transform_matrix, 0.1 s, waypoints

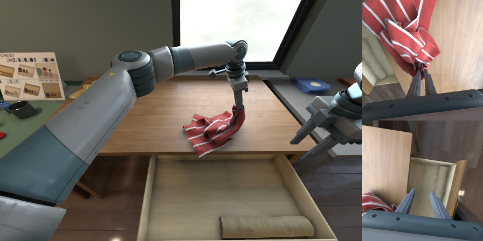R 381 -393 950, 0 0 -100, -100 0 0, 50. L 634 -273 926, 0 -36 -93, 100 1 0, 12. Base. Head 0 45. Camera 136 -3 1330, 70 0 -71, 0 -100 0
right matrix: 0.005 -1.000 0.002 0.381 -1.000 -0.005 0.005 -0.393 -0.005 -0.002 -1.000 0.950; gripper: 0.050
left matrix: -0.005 1.000 0.001 0.634 0.935 0.005 -0.355 -0.273 -0.355 -0.001 -0.935 0.926; gripper: 0.012
base: 0.000 0.000 0.000
head: 0.001 0.787

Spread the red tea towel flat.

right matrix: 0.004 -1.000 0.002 0.379 -1.000 -0.004 0.007 -0.390 -0.007 -0.002 -1.000 0.942
left matrix: -0.005 1.000 0.005 0.634 0.940 0.007 -0.342 -0.278 -0.342 0.003 -0.940 0.886; gripper: 0.007
head: 0.001 0.770
